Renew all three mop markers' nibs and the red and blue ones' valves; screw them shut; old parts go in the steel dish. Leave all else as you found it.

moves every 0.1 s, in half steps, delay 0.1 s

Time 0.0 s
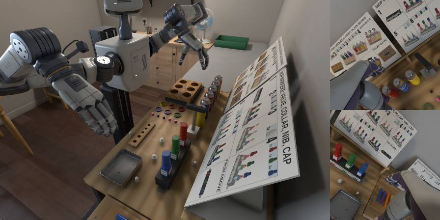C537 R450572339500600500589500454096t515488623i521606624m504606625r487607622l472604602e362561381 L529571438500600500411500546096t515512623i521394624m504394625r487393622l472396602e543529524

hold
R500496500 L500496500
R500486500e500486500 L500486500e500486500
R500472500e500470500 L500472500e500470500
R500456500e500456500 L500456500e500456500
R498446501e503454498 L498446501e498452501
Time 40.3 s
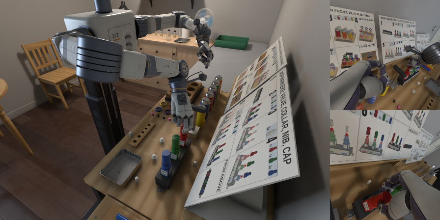C537 R516610375500600500525500403021t515529624i524565625m506565625r490540563l479539557e459531345 L537576452444564448432500573000t533422595i528390621m505460564r491462559l478463555e520543572

R500500500500386500500r500500497l501500498e412480451
R500500500500386500500r500500497l500500498
R498500501500386500500e408488462
R499500498502388499500r500501497l500500498
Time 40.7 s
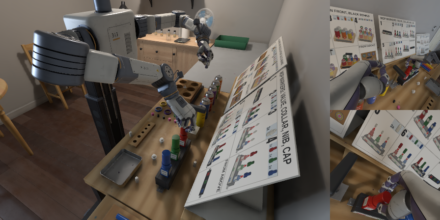C537 R516610375499600500585501447021t515529624i524564625m507565625r490540560l479539554e443527336 L537576451444564448432500573000t533422595i528390621m505460564r491462559l478463555e520542572

R499500498502392499500e438474485
R500498497502414499500
R502498499502438499500r499501499l500501499
R503500500502454499500e509454516
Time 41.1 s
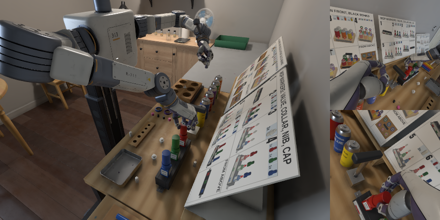C537 R516610375499600499600501510021t515529624i524564625m507565625r491541557l479539552e431523332 L537576451444564448432500573000t533422595i528390621m505460564r491462559l478463555e520542572

R500500500502458499500
R500498497500460500500t500511497i499495499m499494498r500501499l500501499e516466516
R502498496500458500500t500510497m499495498e495514493
R502500499500454500500r500502499l500501499e480564475
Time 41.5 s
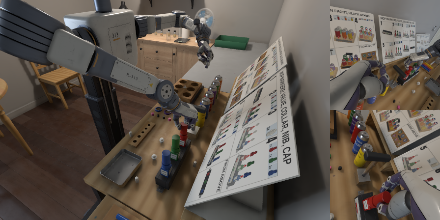C537 R516610375500600500593500537021t515529624i524564625m506565625r490542556l478541551e433515335 L537576452444564448432500574000t533422595i528390621m505460564r491462559l478463555e520542572

R499502498500450500500
R497500500500446500500
R500498500502444499500t499512497
R501500502500430500500t500513496i499494498m500494498
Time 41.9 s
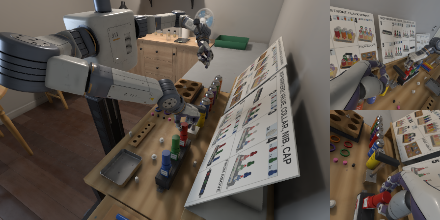C537 R516610375500600500576500565021t515528624i524564625m506565625r490543556l478542551e430527331 L537576451444564448432500573000t533422595i528390621m505460564r491462559l478463555e520542572

R500500500500412500500t500516496i499493498m500493498e538552505
R500500500500396500500
R502500499500388500500i499493498m500492497e581530529
R501500502500384500500m500491497
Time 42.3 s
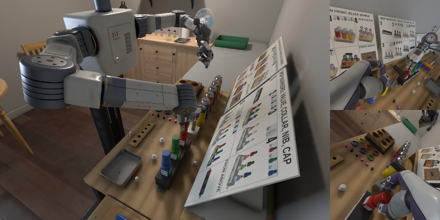C537 R516610375500600500526500597021t515529624i524564625m506566625r490543556l478542551e436538331 L537576451444564448432500574000t533422595i528390621m505460564r491462559l478463555e520542572

R501500502500384500500e596512547
R501500502498386501500
R500500500498384501500e589500558
R500500500497384500500
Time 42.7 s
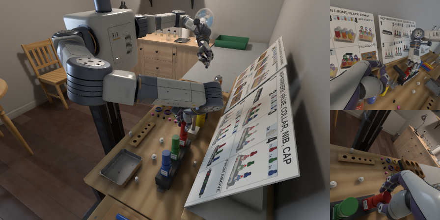C537 R516610375500600501451499587021t514529624i524564625m506565625r490543556l478542551e453541339 L537576451444564448432500574000t533422595i528390621m505460564r491462559l478463555e520542572

R502500499497386500500e568488555
R502500499496396501500
R500498497496414501500
R499496498496444501500
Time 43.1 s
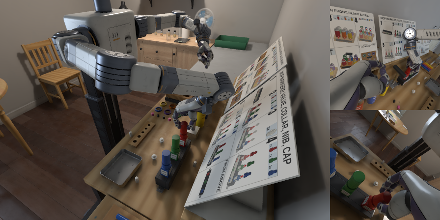C537 R516610375500600501406500533021t514529624i524564625m506565625r490543556l478542551e466540349 L537576451444564448432500574000t533422595i528390621m505460564r491462559l478463555e520542572

R500494497497474500500
R500486497e502486503
R500478497e501478502
R500470500e497476500
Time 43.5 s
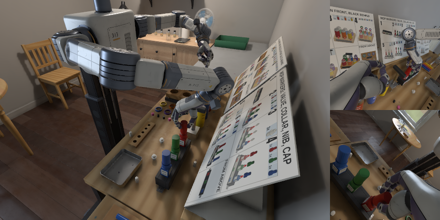C537 R516608375500600500401500516020t514529624i524562625m506566625r490543556l478542551e468539352 L537576451444564448432500574000t533422595i528390621m505460564r491462559l478463555e520542572

R501468502
R500472500
R500480500
R499488498
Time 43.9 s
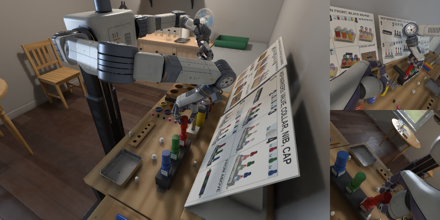C537 R516602375500600500401500516020t514529624i524562625m506566625r490543556l478542551e468535351 L537576451444564448432500573000t533422595i528390621m505460564r491462559l478463555e520542572

hold
hold
hold
R501484502500506500500
R498470504500514500500
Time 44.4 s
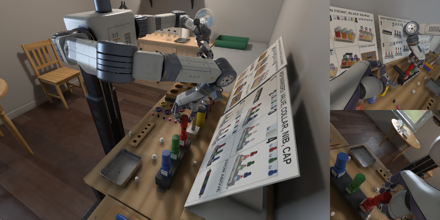C537 R516601375500600500401500516020t514529624i524562625m506566625r490543556l478542551e467534351 L537576451444564448432500573000t533422595i528390621m505460564r491462559l478463555e520542572

R494470512500532500500
R486488525498550501500
R481514535500572503500e468508471
R479534539501588502500e453514460
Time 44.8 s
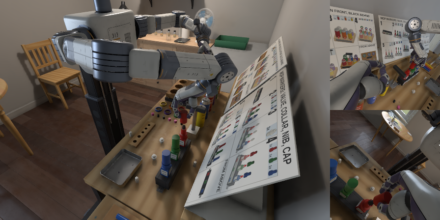C537 R515596377500600499406500535020t514529624i524562625m506566625r490543556l478542551e465533349 L537576451444564448432500573000t533422595i528390621m505460564r491462559l478463555e520542572

R478548535501600502500e442520452
R481550533501604502500e430522449
R483550529501606502500e424516450
R483552529500606500500e418516452
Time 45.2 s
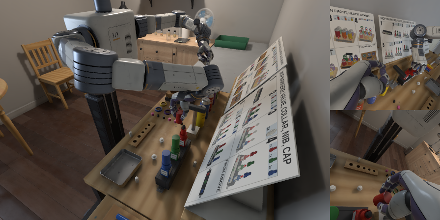C537 R511604384498600499444500583020t514529624i524562625m506566625r490543556l478542551e455536341 L537576451444564448432500574000t533422595i528390621m505460564r491462559l478463555e520542572

R486552525500604500500e416512456
R486552522502604499500e424508465
R488556521502604499500e436494474
R488556518502600499500e455478485
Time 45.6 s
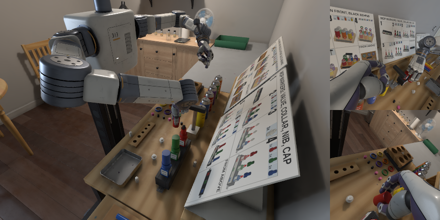C537 R508614389497600500511500599020t514529624i524562624m506566625r490543556l478542551e441538333 L537576451444564448432500574000t533422595i528390621m505460564r491462559l478463555e520542572

R492540513502572499500e479474495
R496522508503542498500t501515495i498495499m500490496e496476501
R499512506502522499500e505482504
R500512503499516498500
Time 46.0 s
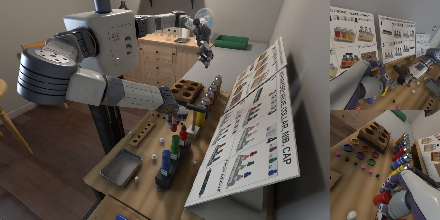C537 R506622392498600503558499581020t514529624i524563625m506566625r490543556l478542551e436534332 L537576451444564448432500573000t533422595i528390621m505460564r491462559l478463555e520542572

R498512501499516498500
R498512501500516500500
R498510504500518500500
R501512504500518500500
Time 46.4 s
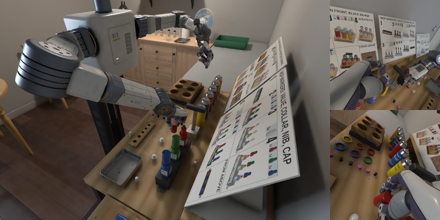C537 R506624392498600503567499574020t515529624i523563625m506566625r490543556l478542551e437531333 L537576451444564448432500573000t533422595i528390621m505460564r491462559l478463555e520542572

R500510503499518498500
R497512502500516500500e533460523
R494510502501516502500e514488510
R496514505501518502500e484536484
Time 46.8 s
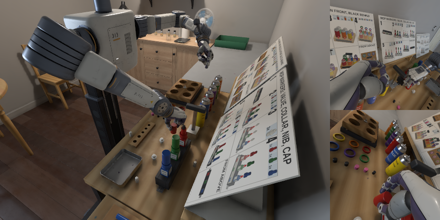C537 R506627393499600503575499566020t515529624i523563625m506566625r490543556l478542551e444522337 L537576451444564448432500574000t533422595i528390621m505460564r491462559l478463555e520542572

R498522504500528500500e453592464
R498532501500540500500e433626456
R499536496502544499500
R500536497500532497500
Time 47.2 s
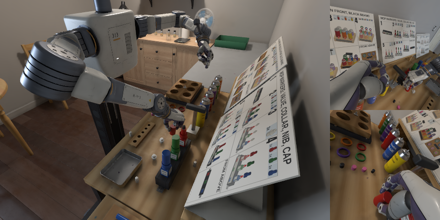C537 R505631394499600504586499552020t515529624i523563625m506566625r490543556l478542551e437536332 L537576451444564448432500573000t533422595i528390621m505460564r491462559l478463555e520542572

R502534499499516498500
R503526500
R503516500t500510497i500496499m500493497
Rt500503499i500499499m500498499
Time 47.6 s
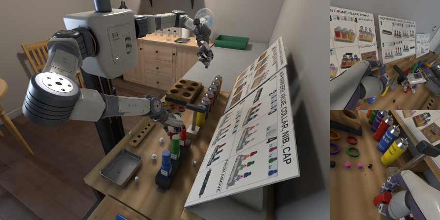C537 R505637394500600504592499538020t515529624i523563625m506566625r490543556l478542551e433549331 L537576451444564448432500573000t533422595i528390621m505460564r491462559l478463555e520542572

R499502498502498499500t500499500i500501500m500501500
Rt500497500i499504500m500504500
R500500500t500495500i500507500m500505500
Rt500494500i500509500m500506500r500499502l500499501
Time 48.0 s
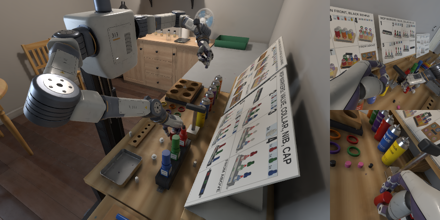C537 R505638394500600505592498539026t514526624i523566625m506568625r490543556l478542551e433549331 L537576451444564448432500574000t533422595i528390621m505460564r491462559l478463555e520542572

Ri500505500m500503500r500498506l501498505
Rr500498504l500499504
R500488500r500498506l501499506
R500468500r500499505
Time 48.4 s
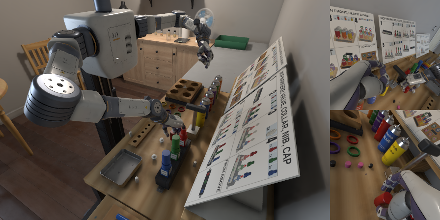C537 R506638394500600505592498539036t514521624i523572625m506573625r490541561l478540555e433549331 L537576451444564448432500574000t533422595i528390621m505460564r491462559l478463555e520542572

R499446498498514501500l501499504
R499432498498536501500r500500502
R499422491498564501500l500500501e478498493
R499416481498584501500e493496497
